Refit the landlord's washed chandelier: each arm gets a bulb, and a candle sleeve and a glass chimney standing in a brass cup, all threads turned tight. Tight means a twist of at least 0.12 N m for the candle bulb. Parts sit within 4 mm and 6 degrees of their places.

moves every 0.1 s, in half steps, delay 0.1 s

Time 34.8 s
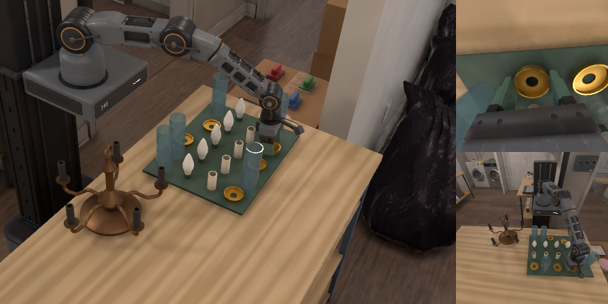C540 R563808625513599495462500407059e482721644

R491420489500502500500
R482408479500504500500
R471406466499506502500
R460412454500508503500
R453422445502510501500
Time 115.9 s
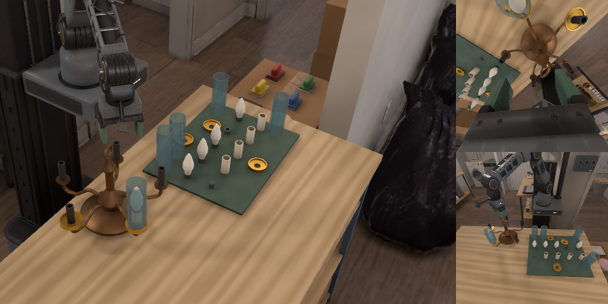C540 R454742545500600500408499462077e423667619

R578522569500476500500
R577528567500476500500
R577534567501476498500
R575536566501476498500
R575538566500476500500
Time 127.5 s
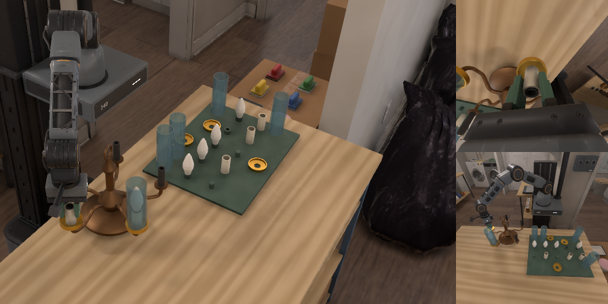C540 R421786517500600500401500489035e414694591

hold
hold
hold
hold
R500482500500500500507
R500460500
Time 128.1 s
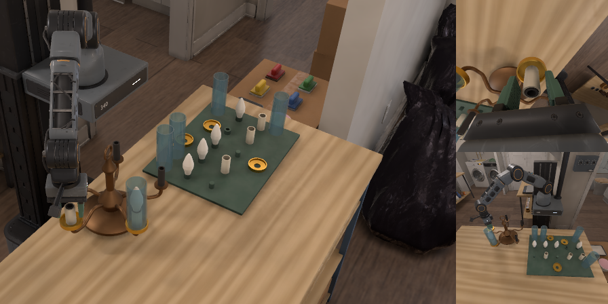C540 R421786517500600500401500489046e414694591

R502438501
R503422503
R508408507
R512400513500498500500
R520402526502494501500
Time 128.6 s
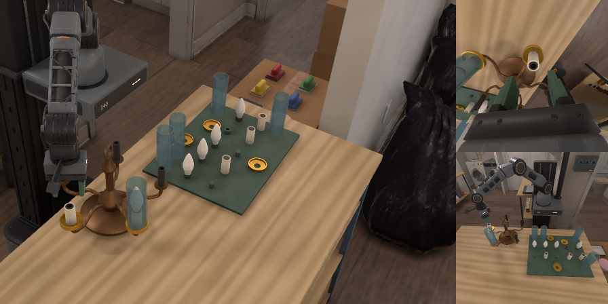C540 R423762518500600499401500489053e414683598

R529408536502492501500
R543422548500490500500
R552438562500486500500
R560456571501484498500
R566472577501482498500
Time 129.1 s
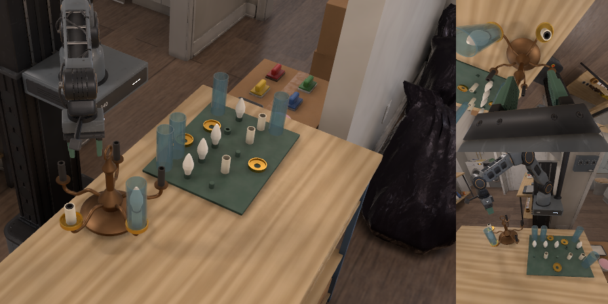C540 R435742533500600499403500478053e417670613

R569488579502480501500
R570500581502478501500
R569510579501478498500
R568516581501478498500
R568522581500476500500
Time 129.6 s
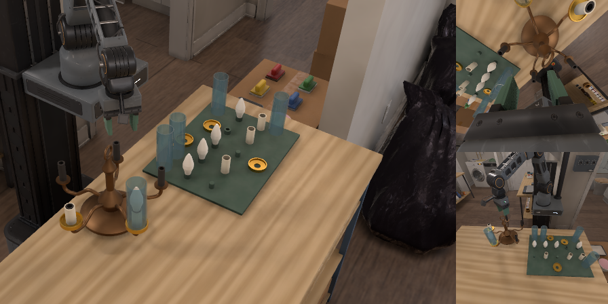C540 R453742553500600500408500460053e421663625

R567526578500474500500
R566530577503474500500
R566532577501474498500
R566534577500474500500
R566534577500474500500
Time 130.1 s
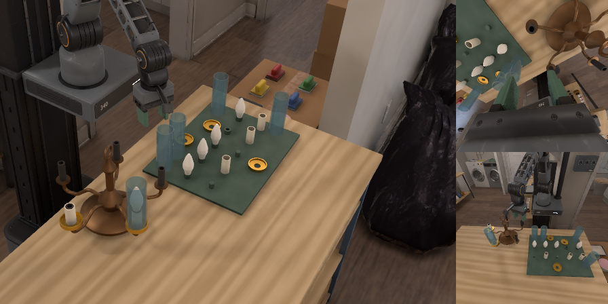C540 R471750574500600499421500439053e425661634

R564536575501474498500
R564538575501474498500
R564538575500472500500
R564538575500472500500
R563540574501474498500
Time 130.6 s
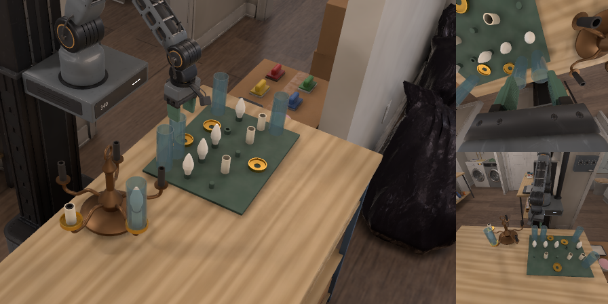C540 R490760595500600499440499420053e433662638

R564542572501474498500
R564544572501474498500
R563546571500476500500
R558550567500478500500
R554552563501480498500
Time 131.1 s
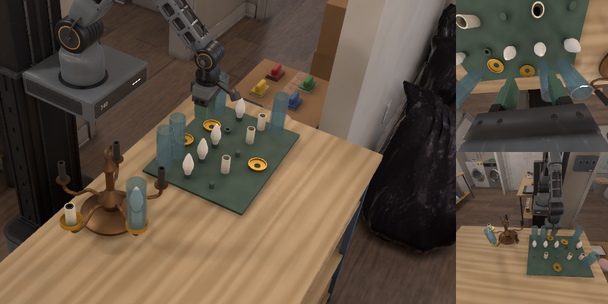C540 R507772615500600499461499408053e446667641

R544552550501484498500
R532552533501490498500
R517546515501494498500
R505534504
R500518500
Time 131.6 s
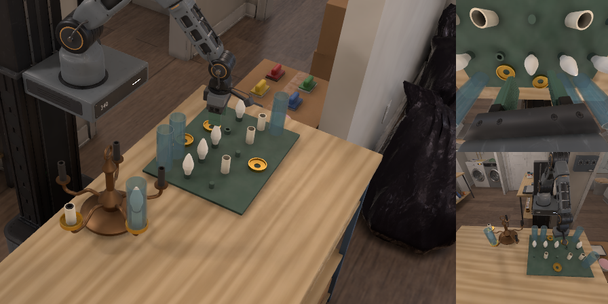C540 R516786625500600500471500404053e459676643

R500506500
hold
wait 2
R500520500
R500542500
R500560500
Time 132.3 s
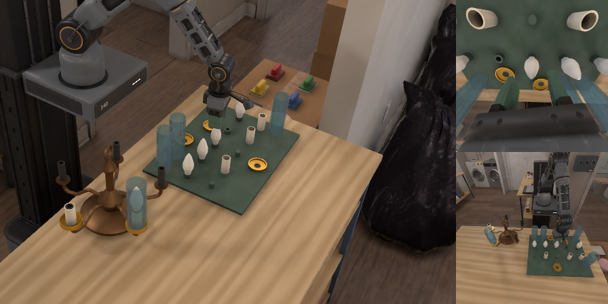C540 R516790625500600500471500404053e461679643

R501566498
R500556500
R500538500
R500518500
hold
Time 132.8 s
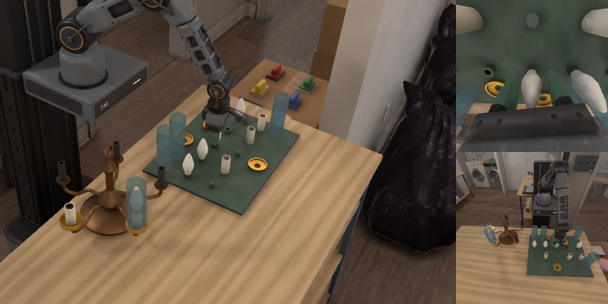C540 R516804625500600500471500404053e467687641

hold
R497500500500500500476
hold
R500500500
hold
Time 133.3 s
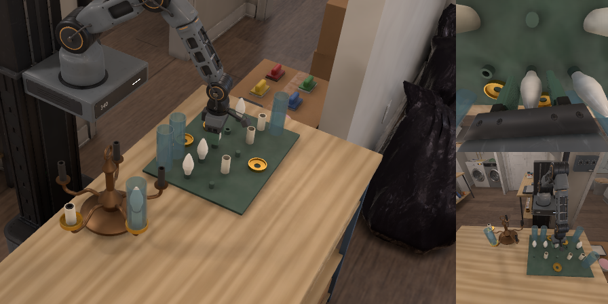C540 R516804625500600500471500404045e467687641

hold
hold
R500496500
R500482500500500500496
R498462499
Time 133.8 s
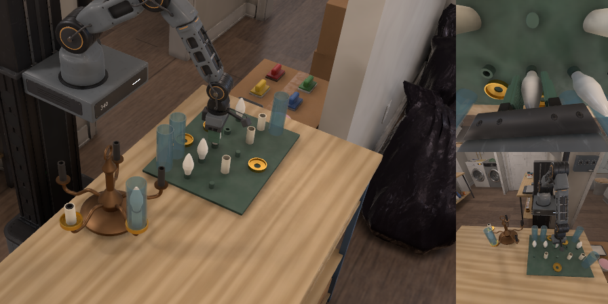C540 R516803625500600500471500404032e467686641

R497440495500498500500
R491424489500496500500
R477418475500488500500
R465418458499480502500
R454426446500476503500
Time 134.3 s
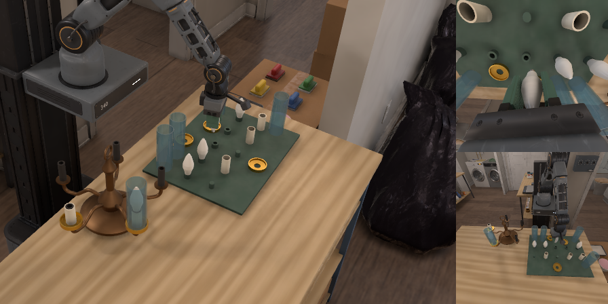C540 R512785621501600500478500402032e458676642

R449434439502474501500
R446442434500472500500
R442446430499472502500
R440450429499470502500
R439454427499470502500
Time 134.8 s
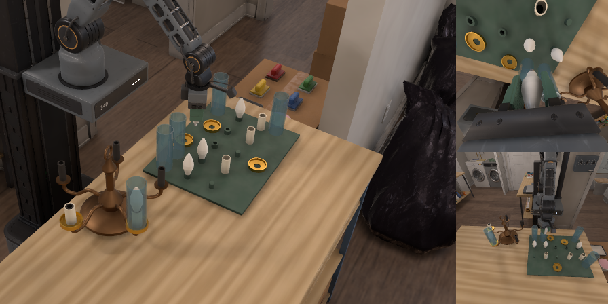C540 R497767604501600500504500400032e442666639

R437456426499470502500
R437456426499470502500
R437456426499470502500
R439456427499470502500
R440456426500470500500
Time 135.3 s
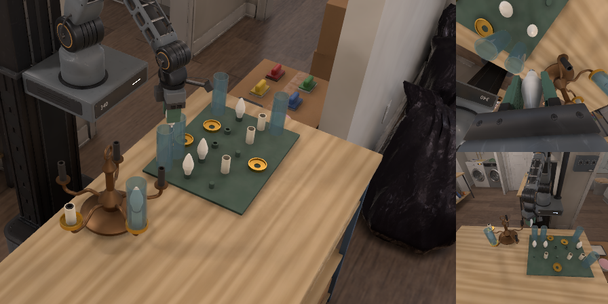C540 R480755584500600500532500405032e430661636

R438456425500470500500
R437458426499470502500
R437460426499470502500
R438460425499468502500
R437464423499466502500
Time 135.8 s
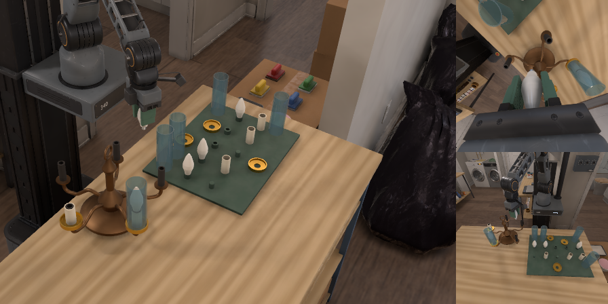C540 R460741562500600500561500421032e422661631

R436468425499466502500
R437472426500466500500
R439478427500464500500
R440484429499464502500
R442492430499466502500
